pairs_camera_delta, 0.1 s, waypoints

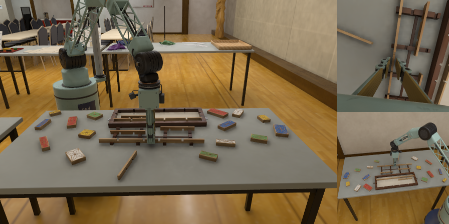R -77 114 1094, 0 91 40, 2 -41 91, 22. Base. Camera 585, 0 -91 -41

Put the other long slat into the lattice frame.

position x=+0 y=+0 z=+0 grip=-22 | base forward=+0 left=+0 turn_left=+0.0
